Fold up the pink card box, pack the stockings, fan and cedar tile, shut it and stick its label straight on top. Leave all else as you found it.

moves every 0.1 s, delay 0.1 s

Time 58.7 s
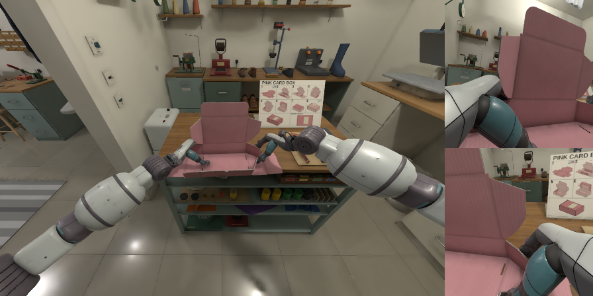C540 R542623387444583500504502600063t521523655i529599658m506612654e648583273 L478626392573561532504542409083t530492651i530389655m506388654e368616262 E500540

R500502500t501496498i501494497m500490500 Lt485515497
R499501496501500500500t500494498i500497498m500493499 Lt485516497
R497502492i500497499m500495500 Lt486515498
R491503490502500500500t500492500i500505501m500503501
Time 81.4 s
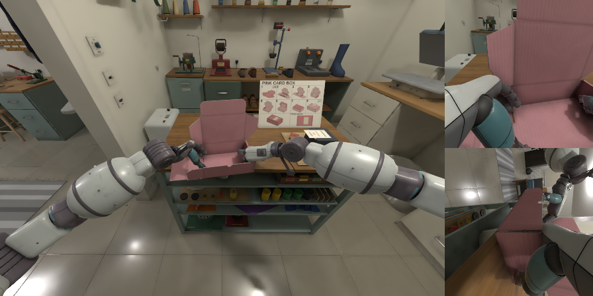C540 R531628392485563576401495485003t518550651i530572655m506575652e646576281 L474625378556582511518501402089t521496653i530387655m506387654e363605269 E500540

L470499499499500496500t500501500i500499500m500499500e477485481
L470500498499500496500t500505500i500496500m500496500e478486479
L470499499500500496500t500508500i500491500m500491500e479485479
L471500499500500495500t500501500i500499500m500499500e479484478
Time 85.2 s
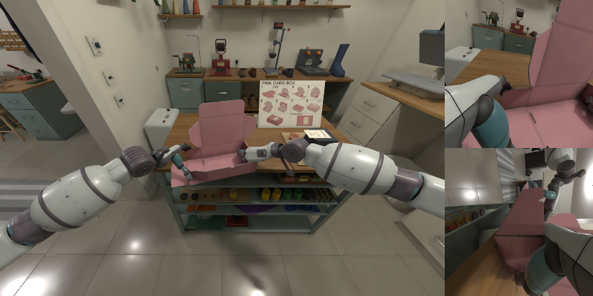C540 R531629392484562577402495483003t517550651i530572654m506575652e646576281 L463627374566574510517498402119t518534637i529348636m506345635e355602258 E500540

Lt502495504i500503502m500503502
Lt501495503i500503502
L500500500t501498501i500501501m500501501
Lt501503498i500498499m500499500
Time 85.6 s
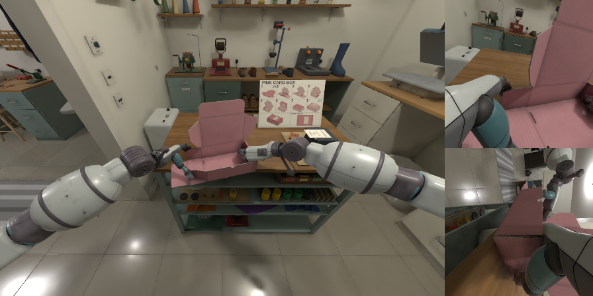C540 R531628392484562576402494483004t518549651i530572654m506575652e646576280 L463627374566574510517498401119t520529641i529351638m506348637e354602257 E500540

Lt501505498i500497499
R499505499 L500500500m500499500
R498512498503500499500 L499498499500499500500
R498518498504499499500 L498496498500498500500t501500500
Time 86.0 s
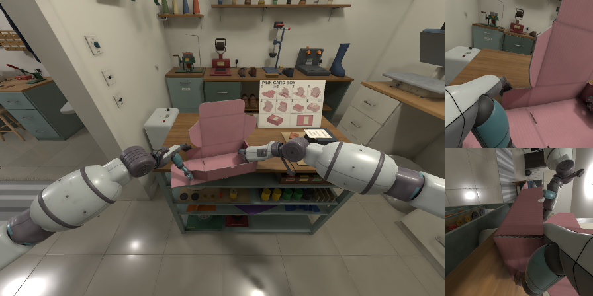C540 R531628392484562577402494484004t518549651i530571654m506575652e646576280 L463627374566574510517498401119t520533639i529349638m506347637e355602257 E500540

R498518498 L497497499500498501500
R499518498 L498499502499499501500
L499500503499499501500
L499500503499499501500
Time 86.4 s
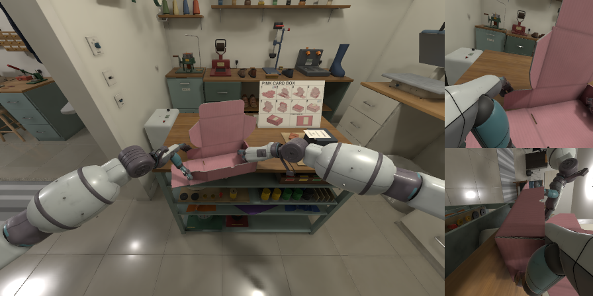C540 R531629393484562577402495483003t516549651i530571654m506575652e645576281 L462625374565575511519498402119t521534639i529349638m506347637e354602257 E500540

L499500502499499502500
L500499502t501500501
L501499502499500502500
L500500502499499502500
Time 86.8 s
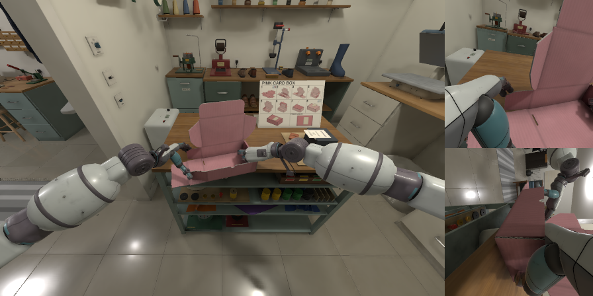C540 R531629393484562577402495483003t516549651i530571654m506575652e645576281 L462625374564576512520498402119t521533639i529349638m506347637e354602258 E500540

L501500502499499503500m500501501
L501500502i500501501
L502499502499499503500t501499501
L503500503500499503500
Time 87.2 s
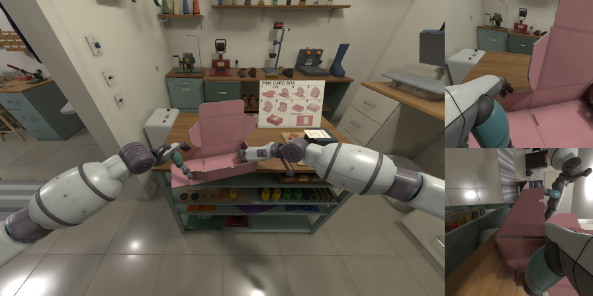C540 R531629393484562577402495483003t516549651i530571654m506575652e645576281 L462624374562578512521498402119t521534640i529349638m506348638e355602259 E500540

L505500503500499503500
L507501503500498503500m500501501
L509501503500498503500
L511502503500499503500t500499501
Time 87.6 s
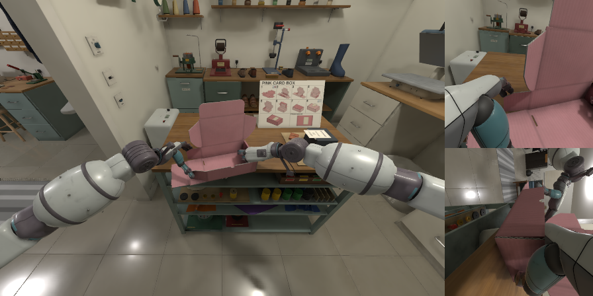C540 R531629393484562577402495483003t516549651i530571654m506575652e646576281 L463623374558580513523499403119t521533640i529350638m506348638e357603262 E500540

L514503505i500501501
L519504506
L521505506t501498501
L522504505501500501500e515509512
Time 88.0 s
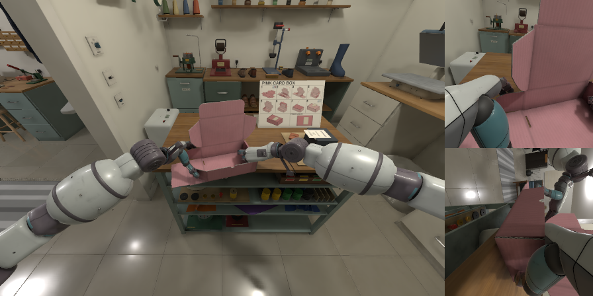C540 R531629393484562577402495483003t516549651i530571654m506575652e646576281 L469624375556582513523500403119t521533641i529350639m506349639e361606266 E500540

L522504505502499501500m500501501e515509511
L522503505
L522504504501499500500i501501500
L524504505501499500500t506496503i500502501m500501501
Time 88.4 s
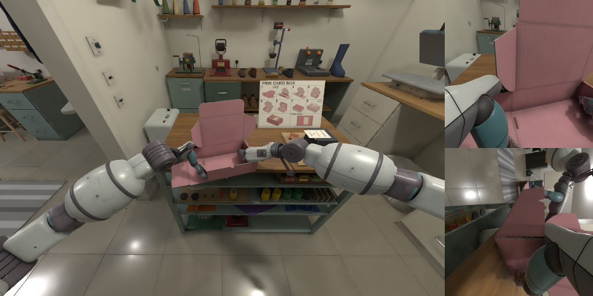C540 R531629393484562577402495483004t516548651i530570654m506574652e646576281 L478625377556582514523502403119t514534640i529351639m506350640e368610271 E500540

L525505506502498501500t508494504i500502501
L523505506t509494504i500502501m500501500
R500502502499500500500 L499502502499500500500t511492505i501502501m500501500
Lt512491506m500501500
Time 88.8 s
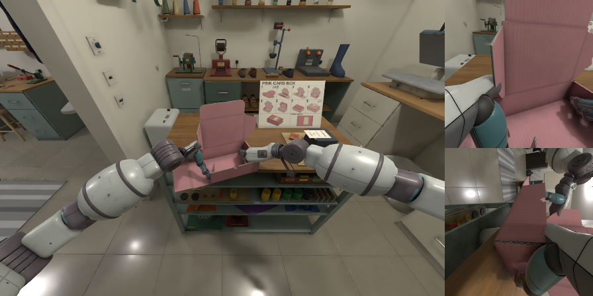C540 R532629393483560578402495483004t515547651i530569654m506573652e646577280 L483625377556581514521502402119t508535638i528352640m506350641e372612273 E500540

Lt510492505i501502501
Lt507492504i500502501m500501500
R499504498 Lt507491505m500501501
Li500502501m500501501
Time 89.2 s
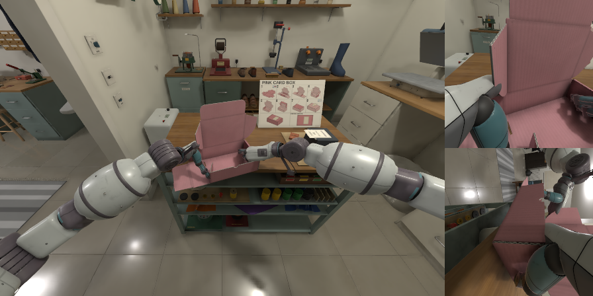C540 R532629393483561577402495483004t516547651i530569654m506573652e646576280 L482625376557581512519501402119t514531641i530355641m506351641e370610271 E500540

Lt507491505i500502501m500501500
L503501502t507490505i500502501m500501500
R496510495501500499500 L510502503502495501500t507489505i500502501m500501500
R494516493502500499500 L517503505504493501500t507488506i500502501m500501501
R494517493502499499500 L517504505503493501500t509487507i500502501
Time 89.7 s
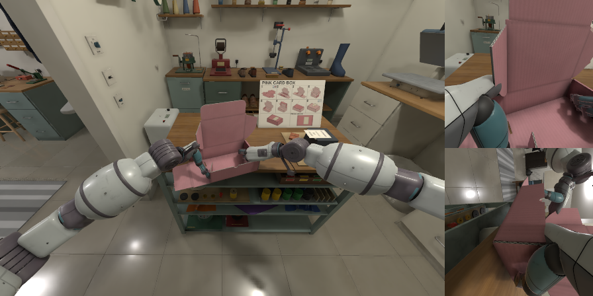C540 R532629393484560578402495483004t516547651i530568654m506573652e646577280 L482625377556582513520501402119t512531641i529357643m506353641e371611272 E500540

Lt513486507i501502501m500501500
L513506505t515485508i502503501m500502500
hold
R494516494502501499500 L511506504504496503500t514484509
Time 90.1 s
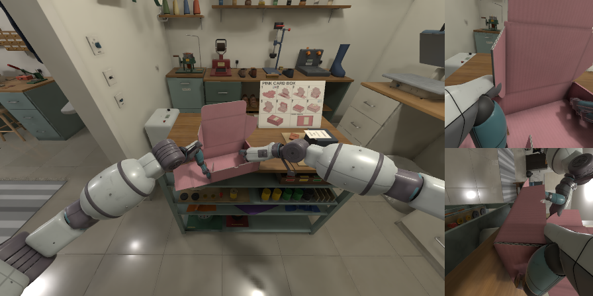C540 R532629393483561578402495482004t515545652i530566653m506571651e646576280 L484624377557581514523501403119t504531640i527359643m506355642e373612273 E500540

L507505503503496503500t517488507i503499500m500499500
L501504502503497502500t517497503i503494498m500496499e501502499
L494502501502497502500t516504500i503490497m500494499
L488500500t516506499i502492497m500495499
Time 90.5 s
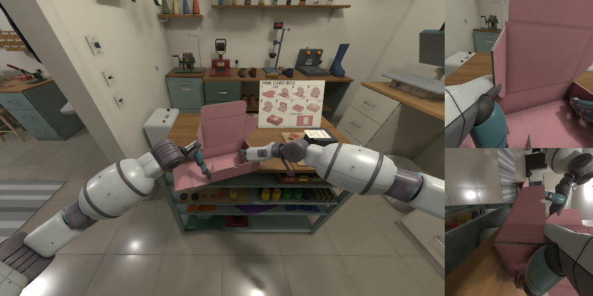C540 R531629393483561577402495482004t514545652i530566653m506571651e646576280 L483624377557581513522500402119t505530641i528357642m506354642e371612273 E500540

L481497499501496501500t516506498i501495498
R498516496 L475496497t513504498i500499499
L472497496t510502498
L472498496t503500499
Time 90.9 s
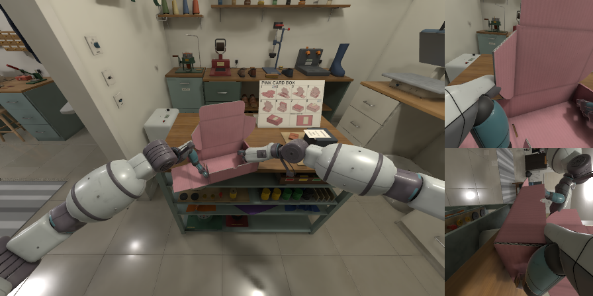C540 R530629392482561577402494482004t514545651i530567653m506572651e645577280 L476623376556581515524502403119t523536639i530349639m506349641e366609269 E500540

L481499498500500500500t497499501
Lt495498501
Lt496499501
hold
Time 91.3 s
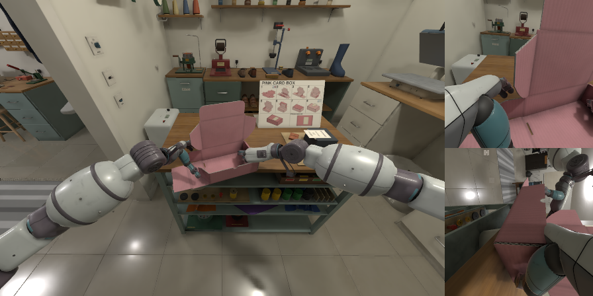C540 R530629392482561577402495482004t514545651i530567653m506572651e646577280 L468622374556581516525502403119t522536639i530350639m506349641e361606264 E500540

hold
L499501502
L498501502
L497501502
L498501501
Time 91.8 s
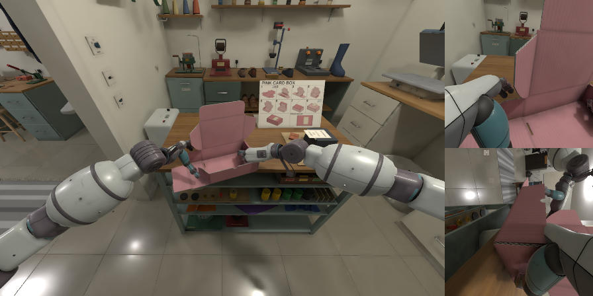C540 R530629392482561577402495482004t514545651i530567653m506572651e646577280 L468622374556581516525502403119t521536639i530350639m506349641e361606264 E500540

hold
hold
L498501501m500501501
L489501497499499500500t500496502i500503503m500504503e491492494
L480502493499498500500t500493504i500507506m500508506e484488486
